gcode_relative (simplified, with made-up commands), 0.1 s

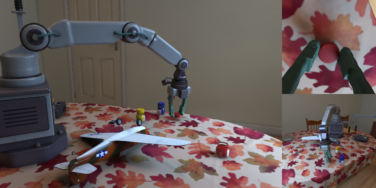R 573 19 794, 5 16 -99, 100 -4 4, 30. Camera 42 -768 1115, 40 88 -25, 91 -42 0

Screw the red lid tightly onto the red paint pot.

G91 G1 X-1.9 Y-4.9 Z15.6 A-1.0 B-2.0 C11.0 S0.0
